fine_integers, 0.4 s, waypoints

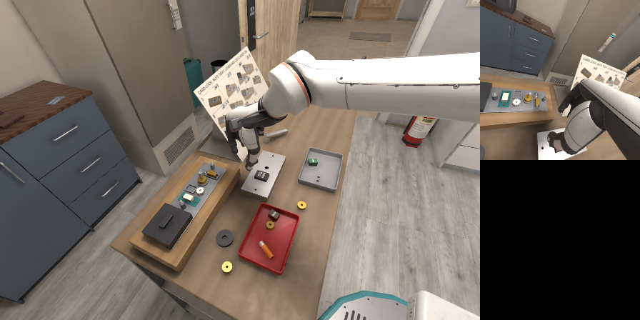R 700 -127 153, 5 8 -100, 89 -45 1, 34, tips 21 28 177, 21 105 178, 9 62 105, -14 58 93, -30 56 83. Base. Camera 444 241 581, 41 -58 -70, -85 -53 -7
70037,-12668,15266,-26434,-16204,-1341,3449,2099,2758,17664,2131,10511,17796,891,6163,10527,-1419,5778,9263,-3042,5577,8276,0,0,0

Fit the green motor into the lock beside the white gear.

61292,-23860,11319,-28609,-11917,-1935,3425,2084,2753,17663,2122,10436,17789,886,6212,10578,-1420,5676,9373,-2957,5582,8408,-19,1,-2
